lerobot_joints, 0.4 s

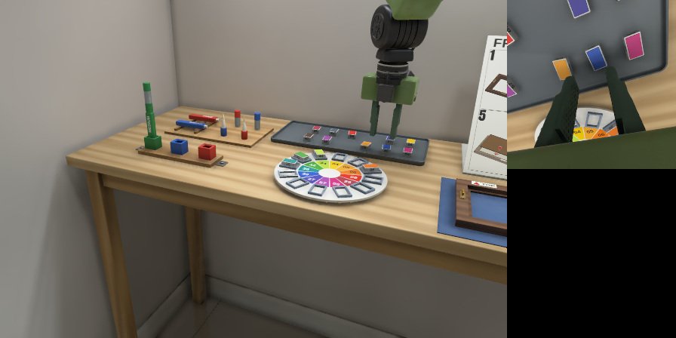R joints 3 49 93 0 38 39, 930 -46 44, 0 0 -100, -67 -74 0, 34. Torso joints 621. Base. Camera 136 429 361, 89 -19 -41, -21 -98 0
{"j1.pos": 3.0, "j2.pos": 49.0, "j3.pos": 93.0, "j4.pos": 0.1, "j5.pos": 37.8, "j6.pos": 38.7, "grip.pos": 33, "t1.pos": 621.4, "forward.pos": 0.0, "left.pos": 0.0, "turn_left.pos": 0.0}

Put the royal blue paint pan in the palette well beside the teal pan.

{"j1.pos": 4.1, "j2.pos": 49.6, "j3.pos": 92.4, "j4.pos": 0.4, "j5.pos": 37.9, "j6.pos": 28.2, "grip.pos": 33, "t1.pos": 621.4, "forward.pos": 0.1, "left.pos": 0.0, "turn_left.pos": 0.0}
